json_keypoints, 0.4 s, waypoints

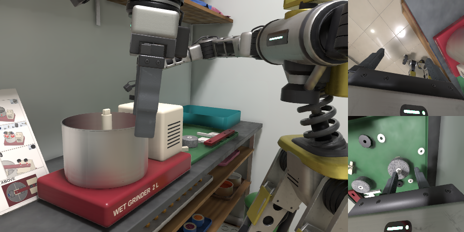R 464 -471 109, 4 -3 -100, 84 -53 5, 44. L 421 331 280, 10 1 -100, 10 -100 0, 110. Base. Camera 404 670 348, -7 -98 -20, -100 6 3
{"right": {"points": [459.0, -467.1, 228.8, 436.7, -453.8, 107.3, 491.0, -488.1, 110.6]}, "left": {"points": [409.7, 329.1, 399.5, 427.7, 265.9, 279.8, 415.1, 395.3, 280.3]}, "base": [0.0, 0.0, 0.000]}

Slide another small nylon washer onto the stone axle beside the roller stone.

{"right": {"points": [486.6, -472.1, 228.0, 467.6, -482.0, 105.9, 529.3, -481.3, 112.0]}, "left": {"points": [409.6, 329.1, 399.4, 427.6, 265.9, 279.8, 415.0, 395.3, 280.3]}}
